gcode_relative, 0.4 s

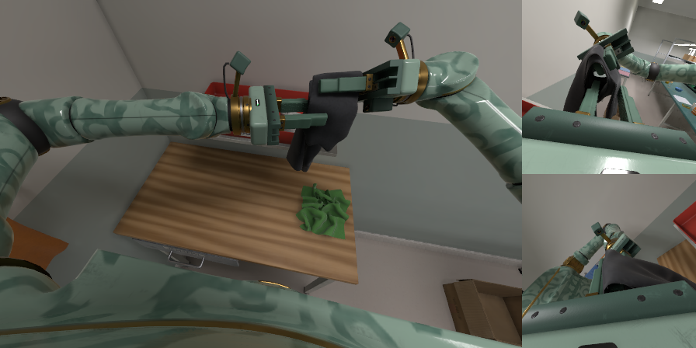R 423 -29 1367, -27 96 0, 73 20 -65, 5. L 405 -25 1328, 25 -97 0, -97 -25 1, 30. Base. Head 11 54. Camera 92 14 1555, 57 12 -81, 20 -98 0

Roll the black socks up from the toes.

T1 G91 G1 X0.3 Y1.6 Z6.8 A-1.6 B5.4 C-0.5 S5.6
